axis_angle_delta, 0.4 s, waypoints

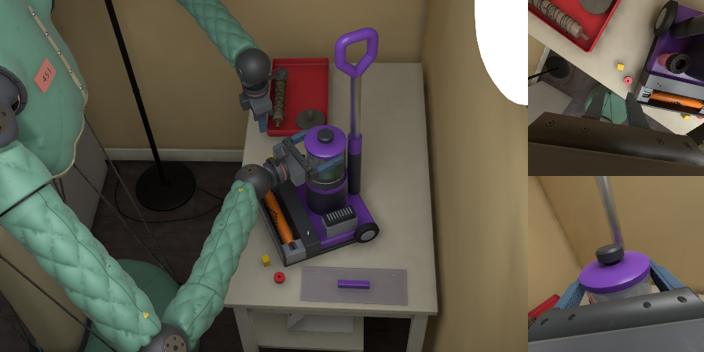R 721 66 264, 86 51 -1, 51 -86 -3, 100. L 550 239 173, 0 0 -100, 34 -94 0, 36. Base. Camera 692 -1118 1652, -7 62 -78, 100 1 -8

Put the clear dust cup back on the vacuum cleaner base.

right position: -0.1 -0.1 -0.3; rotation: -0.40 0.92 0.01 0.4; gripper: 9.0
left position: 0.0 0.0 0.0
base: 0.0 0.0 0.0
